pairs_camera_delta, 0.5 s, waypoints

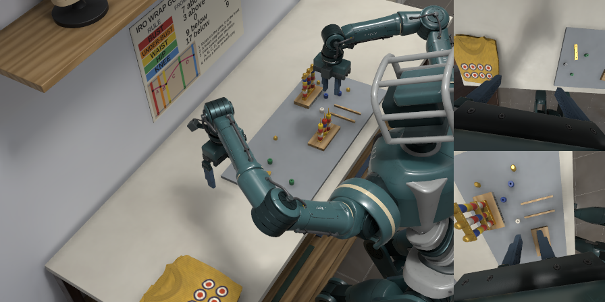R 343 -205 2015, 10 69 72, 82 35 -45, 31. L 1 49 1624, 10 69 72, 68 -58 46, 110. Base. Camera 2289, -10 -69 -72

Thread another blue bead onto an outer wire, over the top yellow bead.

R: position x=+44 y=-34 z=+104 rotation rx=+0.2 ry=+0.1 rz=-0.1 | L: position x=+0 y=+0 z=+0 | base forward=+0 left=+0 turn_left=+0.0
